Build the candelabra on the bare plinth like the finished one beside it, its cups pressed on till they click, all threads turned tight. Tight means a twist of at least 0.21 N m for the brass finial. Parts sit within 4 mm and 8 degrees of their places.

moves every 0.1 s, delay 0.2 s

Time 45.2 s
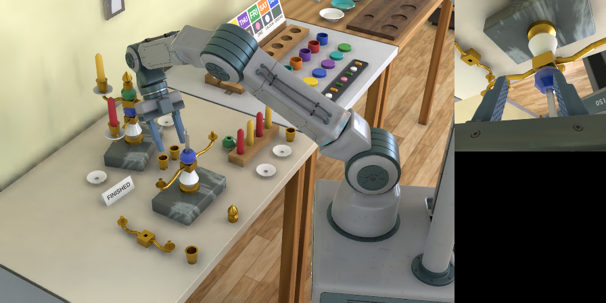C537 R457751579532585458579500561052e498668546

R468521463495487496500
R474528461495487496500
R480532459495487495500
R489535460496489496500
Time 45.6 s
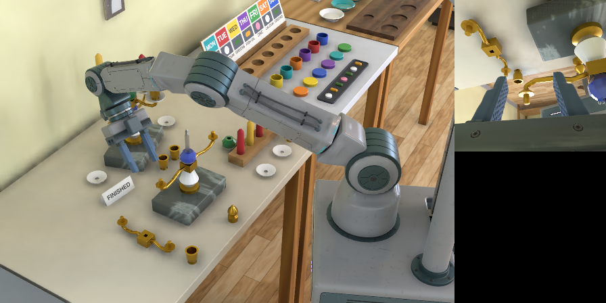C537 R446759565544580459568500573052e490682543

R496536459497491497500
R506533459498495498500
R513530462
R517520472
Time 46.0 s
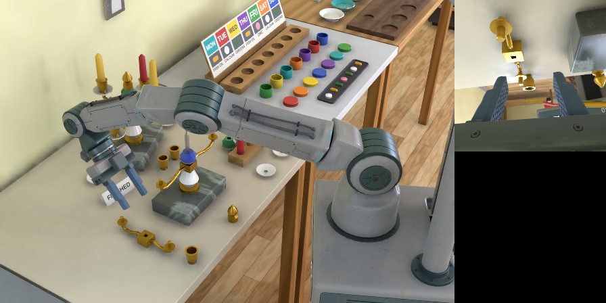C537 R444773548553576462558500581052e485692536

R516510482
R510502492
hold
hold
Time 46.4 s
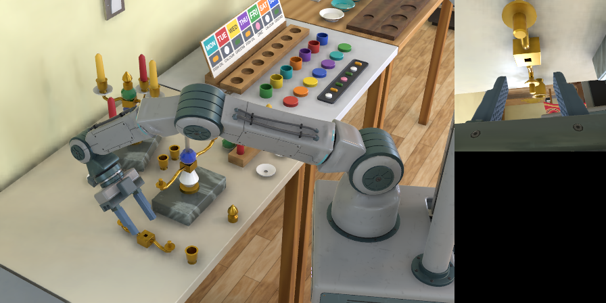C537 R450779540553576462558500581052e486688529

hold
hold
R501511500500499500500
R501522500e496514497
R501526500
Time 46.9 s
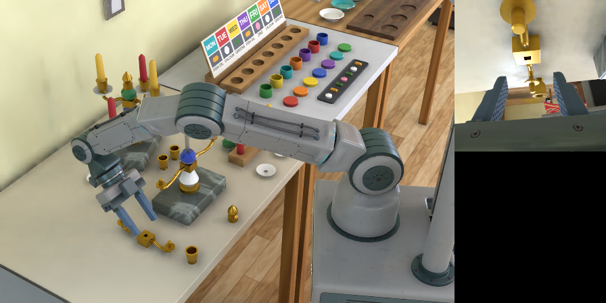C537 R450780540553576462558500581052e486689529

R500522500
R500515500
R500509500
hold
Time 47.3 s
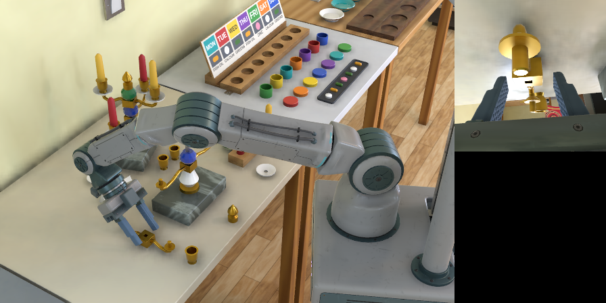C537 R450788540554575462558500582052e484695529

hold
R500501500500500500471
hold
hold
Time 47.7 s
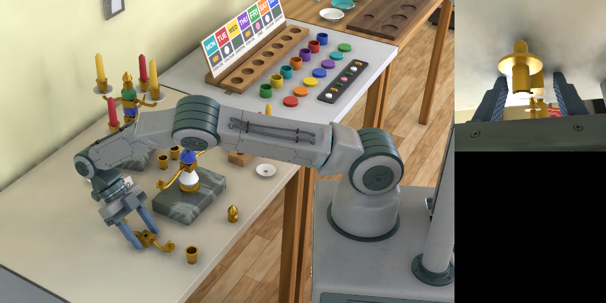C537 R450790539553576462558501582041e484695530

hold
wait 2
R501492501
R501480501
R499463501
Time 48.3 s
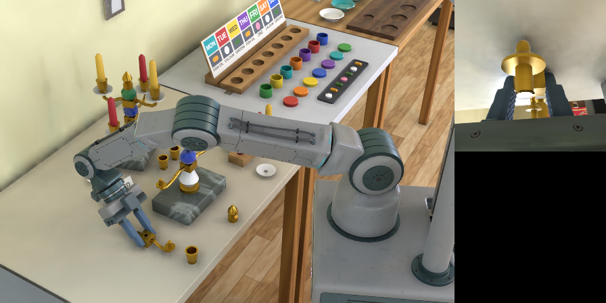C537 R450790539553576462558501582032e484695530

R498451501
R496443504
R495442507e510475501
R493444514500499500500
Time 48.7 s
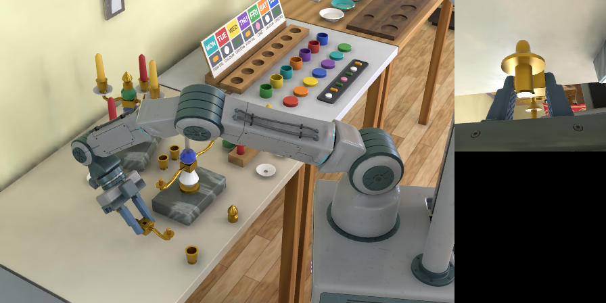C537 R449771540553576462557500582032e488684529

R493448521500498500500
R502455532500498500500
R514462539499498499500
R526467539499498499500
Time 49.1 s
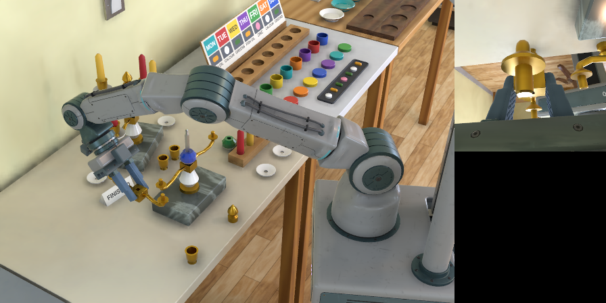C537 R447752547554576464556500583032e491677533

R532468536500498500500
R533468534500498500500
R531469533e516479508
R521478529
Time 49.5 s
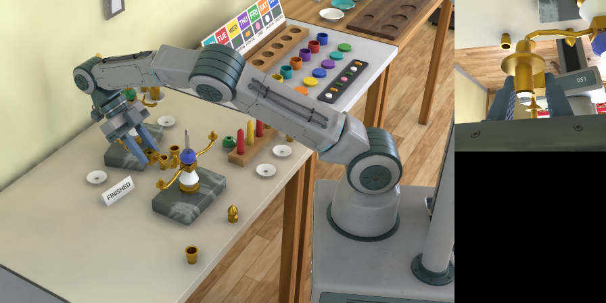C537 R457738562555576464554501584032e498666539

R511487521
R504494511
R501498504
R500499500500499500500
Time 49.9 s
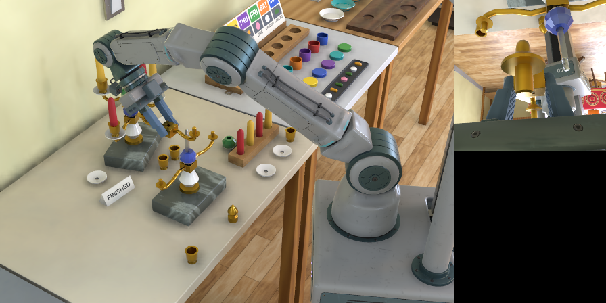C537 R465730573555576465553501585032e501663542

hold
hold
R506500504
R513501508
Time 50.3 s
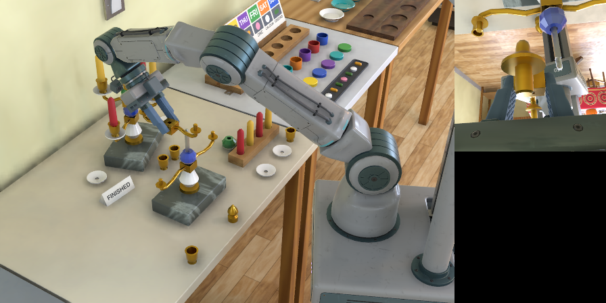C537 R465730573556576465552501585032e501663542

R521502513
R524503514
R518505511
R509506505
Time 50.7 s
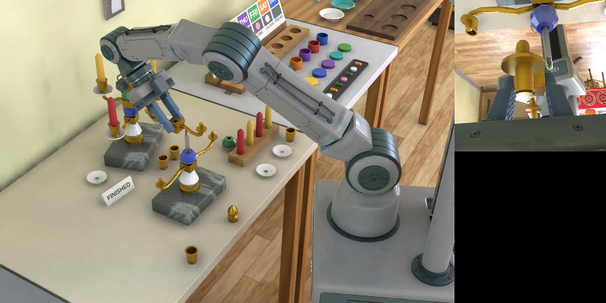C537 R472731578555576465553501585032e503660543

R502508501
R500507500
R500505500
hold
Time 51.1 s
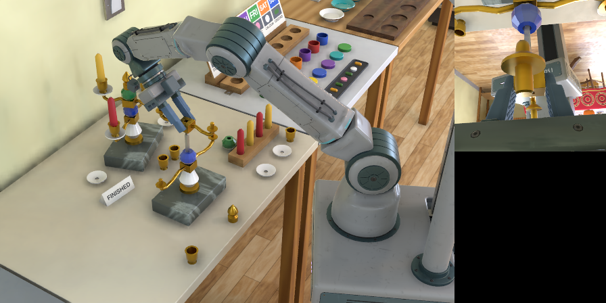C537 R475734579556576465552500585032e503660544

hold
hold
R500506500
R500515500
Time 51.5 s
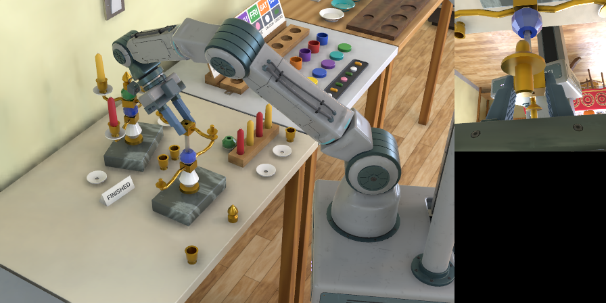C537 R475735579556576465552500585032e503660544

R500527500
R500533500
R500529500
R500520500
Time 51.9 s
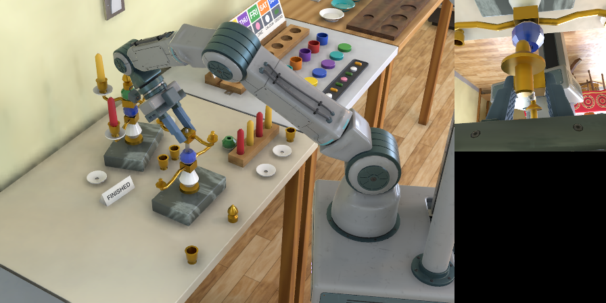C537 R475745579556575465552500585032e500664544

R500509500
R500503500
hold
hold
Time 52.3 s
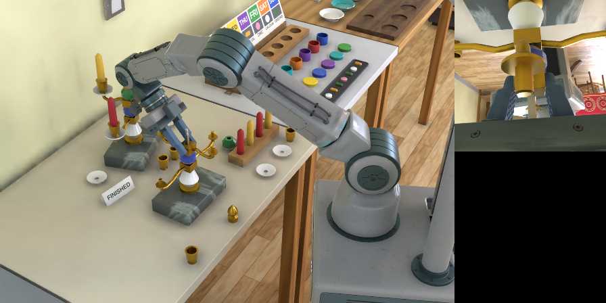C537 R475750579556576465553500585032e499666545

R500500500500500500514
Re498501496
hold
hold
hold
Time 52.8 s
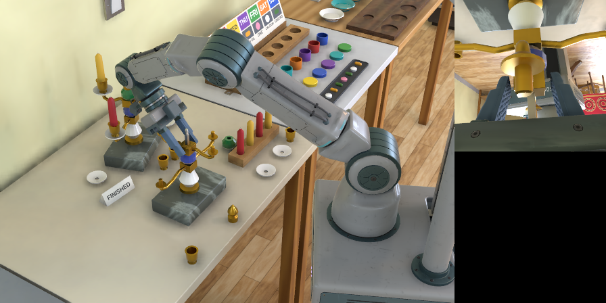C537 R474750579555576465553500585046e498667544

hold
R495496503
R489492507
R484488511
R483485514500500500516
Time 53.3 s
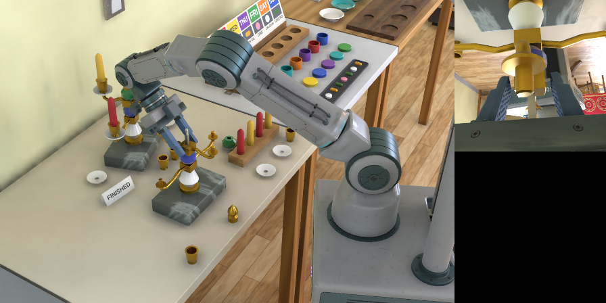C537 R472749580556576465553500585046e498668545

R490478521501499501500
R501472529501498502500
R514470537501497503500
R524475541502496503500
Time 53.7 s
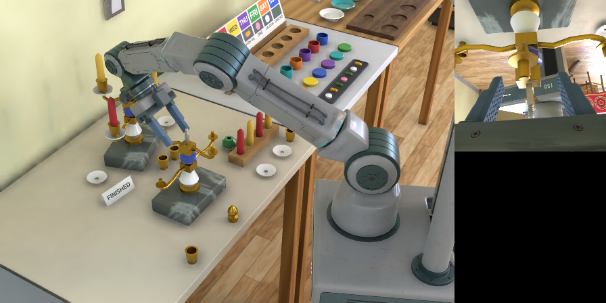C537 R468742587555576467552500586062e498669551

R529484543502496503500
R532493544502496503500
R532505544502496503500
R531516543502496504500e506501516
